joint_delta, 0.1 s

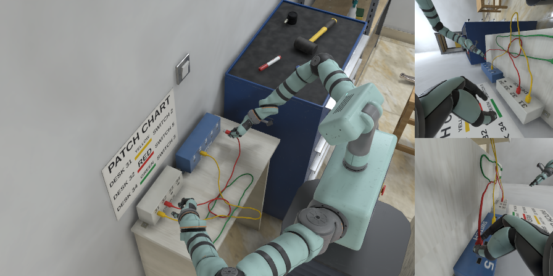R joints 78 67 -118 90 -104 -22 142, 544 -276 855, 73 0 -69, 0 100 0, 3, tips 13 28 104, 13 50 106, 6 37 53. L joints 96 92 -111 122 -13 1 41, 487 247 1033, 76 -3 -65, 2 100 -3, 16, tips 13 -20 104, 13 -59 105, 5 -37 62. Torso joints 287. Camera 8 892 2310, 32 -57 -76, -88 -48 -1

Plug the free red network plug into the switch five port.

R518472471458465468571497t500505499i501494498m500500501 L501500499501500499500499t500501500i499500500m500500500
